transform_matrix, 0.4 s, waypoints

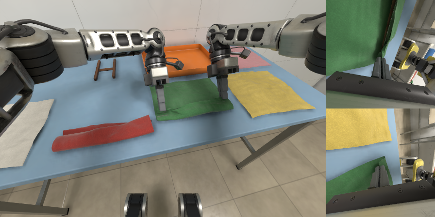R 455 -219 32, -64 -15 -75, -73 -16 66, 2. L 398 3 32, -65 -14 -75, -73 -16 66, 2. Base. Head 0 49. Camera 118 0 344, 66 0 -75, 0 -100 0
right matrix: 0.219 -0.733 -0.644 0.455 -0.976 -0.160 -0.150 -0.219 0.007 0.661 -0.750 0.032; gripper: 0.002
left matrix: 0.214 -0.730 -0.649 0.398 -0.977 -0.162 -0.140 0.003 -0.003 0.664 -0.748 0.032; gripper: 0.002
base: 0.000 0.000 0.000
head: 0.000 0.849

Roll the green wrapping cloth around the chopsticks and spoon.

right matrix: 0.219 -0.752 -0.622 0.461 -0.976 -0.163 -0.146 -0.218 0.009 0.639 -0.769 0.028; gripper: 0.003
left matrix: 0.213 -0.745 -0.632 0.403 -0.977 -0.164 -0.136 0.005 -0.002 0.647 -0.763 0.029; gripper: 0.003
head: -0.001 0.850
